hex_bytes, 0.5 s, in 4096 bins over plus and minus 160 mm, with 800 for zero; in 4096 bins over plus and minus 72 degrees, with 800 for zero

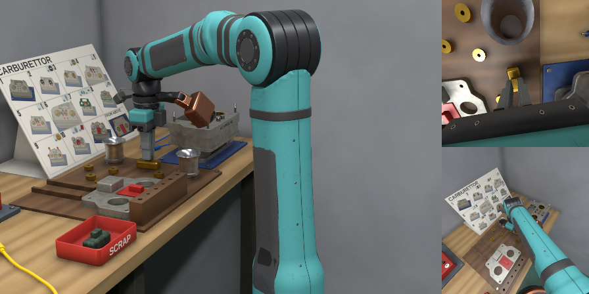R -180 499 1544, 0 100 0, 32 0 95, 11. Camera 539, 0 30 95, 100 0 0

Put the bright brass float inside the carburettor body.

7B59562BC7F88034CAE9D
